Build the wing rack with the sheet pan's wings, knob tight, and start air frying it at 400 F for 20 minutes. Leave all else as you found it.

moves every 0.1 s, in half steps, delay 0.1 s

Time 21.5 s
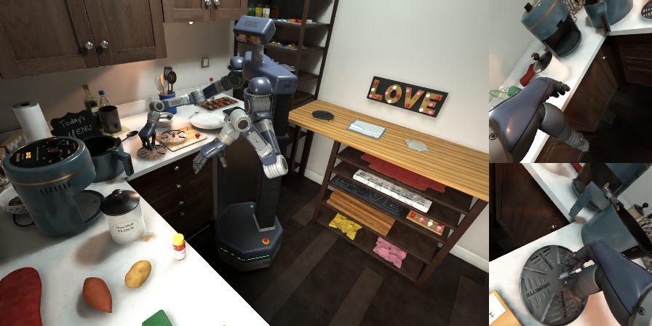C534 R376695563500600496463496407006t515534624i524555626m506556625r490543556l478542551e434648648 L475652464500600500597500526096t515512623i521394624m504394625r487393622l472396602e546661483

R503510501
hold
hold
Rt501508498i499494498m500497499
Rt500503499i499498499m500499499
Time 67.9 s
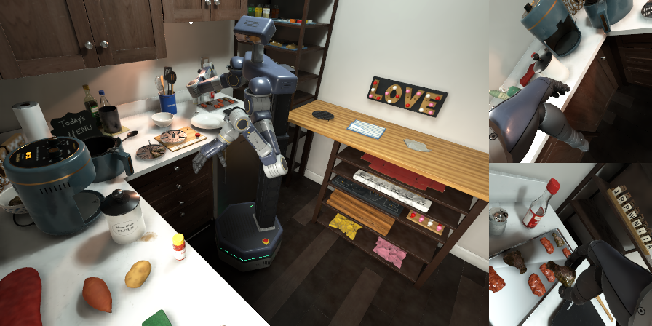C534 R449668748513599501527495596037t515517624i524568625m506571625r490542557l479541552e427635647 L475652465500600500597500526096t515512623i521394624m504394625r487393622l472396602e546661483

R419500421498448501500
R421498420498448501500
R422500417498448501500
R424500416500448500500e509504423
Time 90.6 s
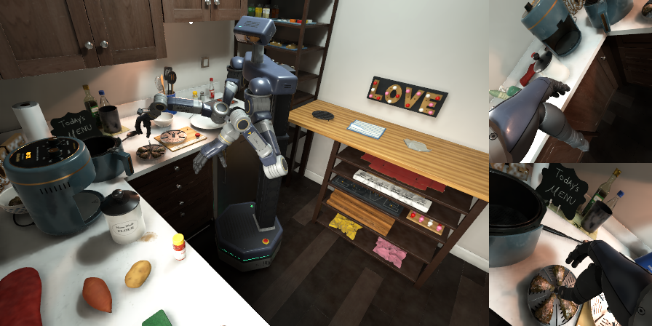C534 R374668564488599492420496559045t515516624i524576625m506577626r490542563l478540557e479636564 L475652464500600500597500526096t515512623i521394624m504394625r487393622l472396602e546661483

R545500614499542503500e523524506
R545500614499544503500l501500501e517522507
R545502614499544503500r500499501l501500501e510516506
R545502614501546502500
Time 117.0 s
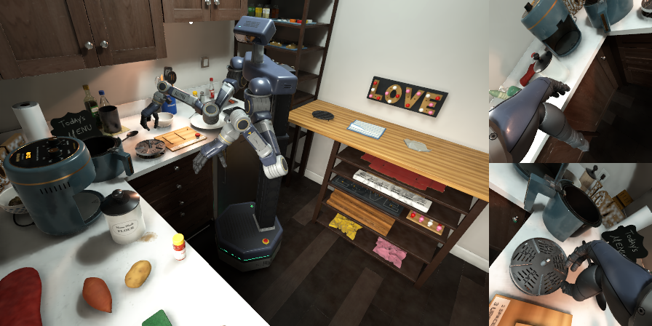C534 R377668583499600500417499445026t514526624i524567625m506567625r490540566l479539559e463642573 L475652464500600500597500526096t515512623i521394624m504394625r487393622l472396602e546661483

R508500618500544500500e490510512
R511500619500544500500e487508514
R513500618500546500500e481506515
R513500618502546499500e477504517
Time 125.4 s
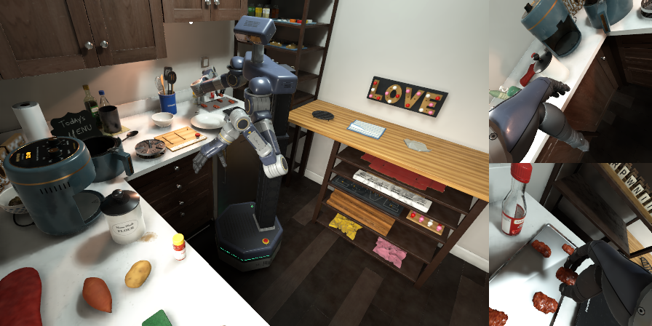C534 R455673758500600501561499579029t515521625i524565625m507567625r490542557l478542552e430633658 L475652465500600500597500526096t515512623i521394624m504394625r487393622l472396602e546661483

R435478412500466500500t500509499i500496499
R432492407499466498500t500508499
R433500409499466498500e492512400
R433500409498466501500t500509498i499496499e499508403
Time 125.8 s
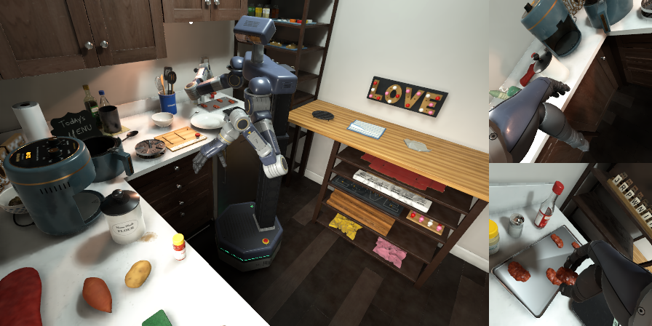C534 R439668739501600501538499592029t515521625i524564625m507567625r490542557l478542552e426636636 L475652465500600500597500526096t515512623i521394624m504394625r487393622l472396602e546661483

R433500409498464501500t500508498e507510406
R435500408500464500500t500509498e516512410
R435500408500464500500t500508499e521510412
R436500405498464501500
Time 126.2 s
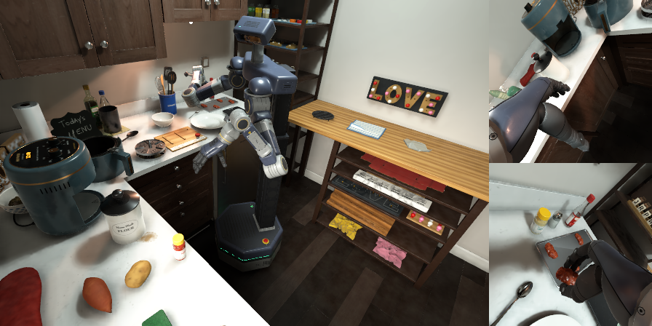C534 R424669719500600502512498599029t515522624i524565625m507567625r490542557l478542552e429639615 L475652465500600500597500526096t515512623i521394624m504394625r487393622l472396602e546661482

R438500404497462499500l500500501
R440500405499460498500
R442500404498460501500
R444500403498460501500e540502435
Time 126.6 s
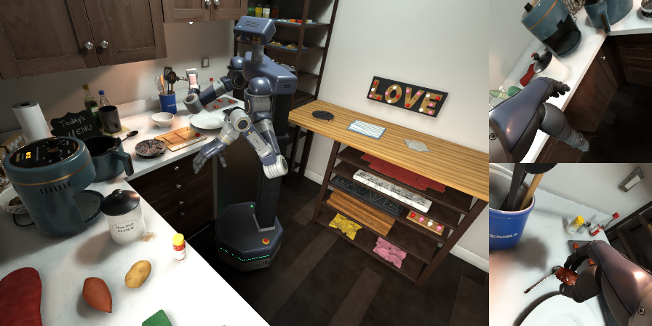C534 R410669697500600501482499598029t515521625i524564625m507567625r490542557l478542552e437642598 L475652464500600500597500526096t515512623i521394624m504394625r487393622l472396602e546661482

R447498401498458501500
R450498397498456501500
R454500396500456500500
R458500395500454500500e546504455
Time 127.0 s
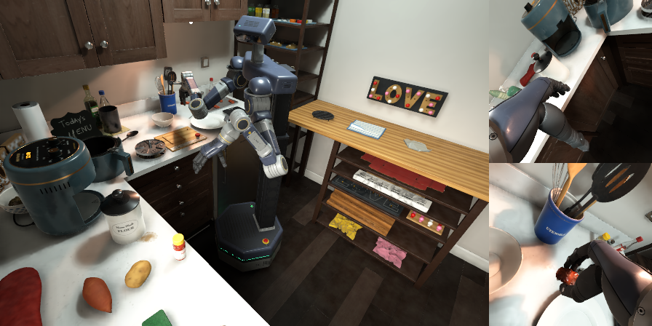C534 R397668674500600501451499587029t515521625i524564625m507567625r490542557l478542552e447643586 L475652464500600500597500526096t515512623i521394624m504394625r487393622l472396602e546661483

R463500395498452501500
R468500393498452501500
R474500391498452501500
R478498390498450501500t501509499m499495498e542502473
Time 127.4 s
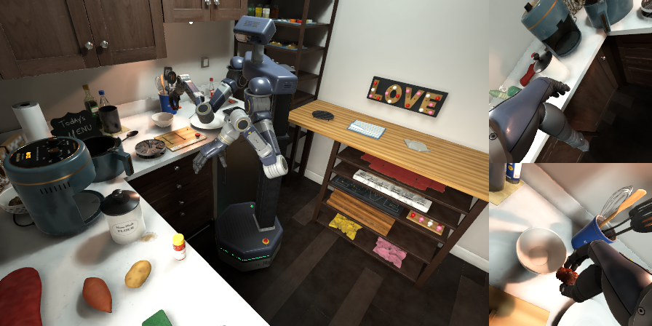C534 R389669649499600501423499563029t515521625i524564625m507567625r490542557l478542552e458645578 L475652464500600500597500526096t515512623i521394624m504394625r487393622l472396602e546661483

R482498389500450500500t501510498m499494498l501500499e541500474
R486500388499450498500t501508499i500497499m499495498e539502479
R491500389497450499500l501500500e536502483
R496500389498450501500e536500483
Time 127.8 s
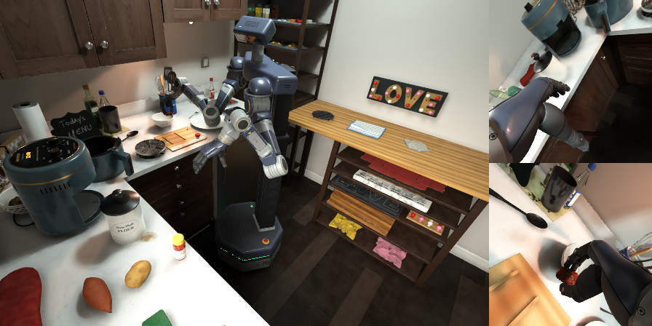C534 R384668624500600501404499529029t515521625i524565625m506567625r490542557l479542552e467645573 L475652464500600500597500526096t515512623i521394624m504394625r487393622l472396602e546661483

R499500387498450501500t500509498i499496499
R499498387498450501500t500508498
R502498388500452500500
R504500387500452500500e518492491
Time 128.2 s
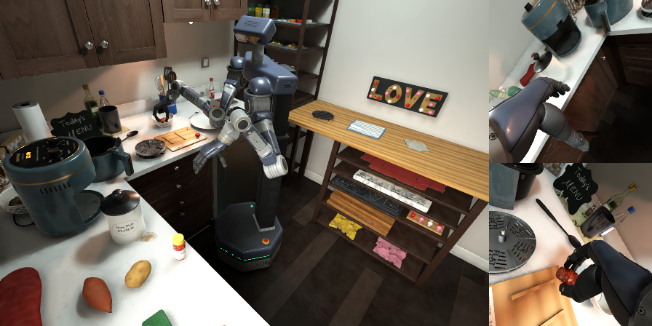C534 R383668598499600500400499490029t515521624i524565625m506566625r490542557l479542552e473646571 L475652464500600500597500526096t515512623i521394624m504394625r487393622l472396602e546661483

R504500387497452499500e512488489
R504498387497452499500e506488490
R504498387498452501500e501488493
R504500392498454501500e497488495
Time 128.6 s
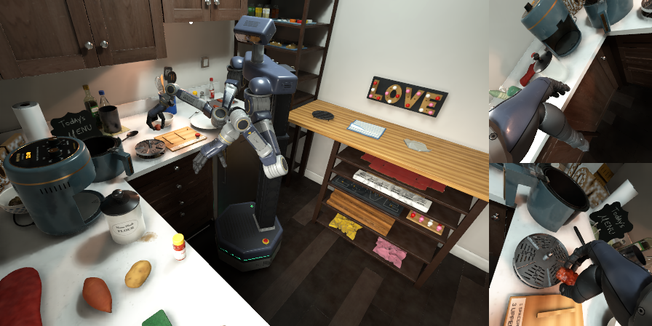C534 R384669572500600500411500455029t515521624i524564625m506566625r490542557l479542552e475643568 L475652464500600500597500526096t515512623i521394624m504394625r487393622l472396602e546661483

R503516412498462501500e496494497
R503532437498472501500t499510499
R503538467498486501500i500495499m500494498r500501499l500500499
R502534490500496500500t500509499i500496499m500495498
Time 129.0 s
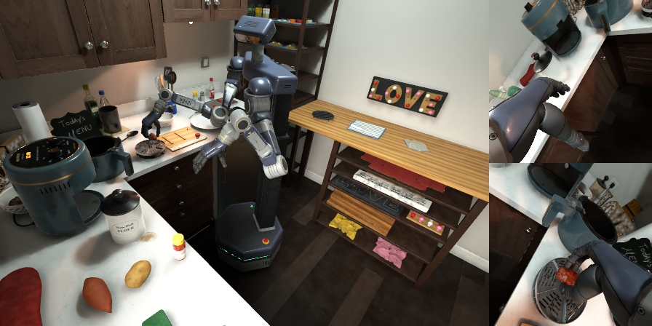C534 R384673553499600500426499433029t515521624i524564625m506566625r490542557l479542552e475644569 L475652464500600500597500526096t515512623i521394624m504394625r487393622l472396602e546661483

R501520502t500508498
R500506504t500508499
R502500504498500501500i499497500m500496499r500500501l500500501
hold
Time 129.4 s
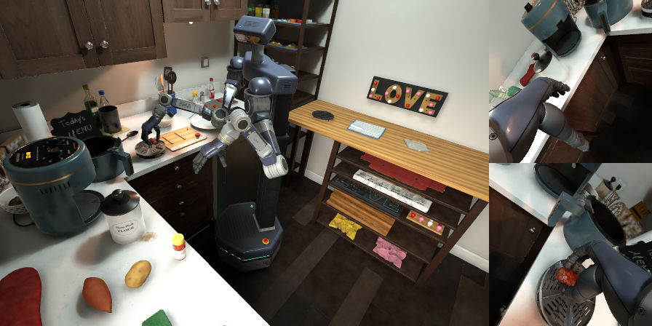C534 R384677553499600500426499432029t514521625i524564625m506566625r490543557l478542551e475645569 L475652464500600500597500526096t515512623i521394624m504394625r487393622l472396602e546661483

hold
hold
hold
R500498504
R501498506
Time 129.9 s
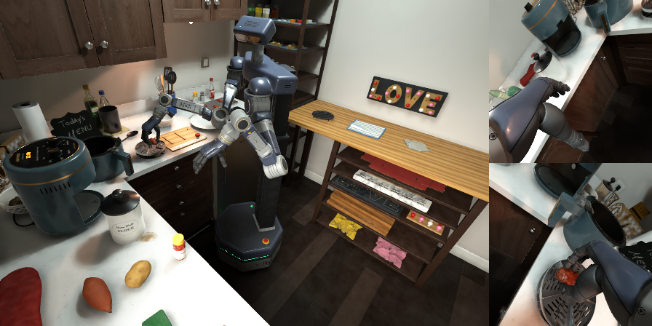C534 R384677553499600499426499432029t514521625i524564626m506567625r490543558l478542552e475645569 L475652464500600500597500526096t515512623i521394624m504394625r487393622l472396602e546661483

hold
hold
hold
R502514504500502500500
